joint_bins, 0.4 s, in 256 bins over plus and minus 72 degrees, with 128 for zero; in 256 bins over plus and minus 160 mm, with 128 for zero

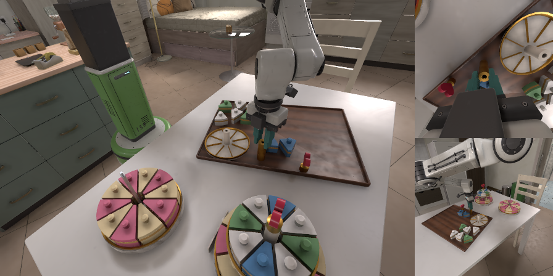R joints -46 77 115 97 -73 -68 42, 742 -36 82, 0 0 -100, -99 17 0, 24. Torso joints 490. Base. Camera 894 -450 484, -50 56 -66, 80 60 -10

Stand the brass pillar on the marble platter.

128 129 126 131 127 126 126 51 128 128 128 128
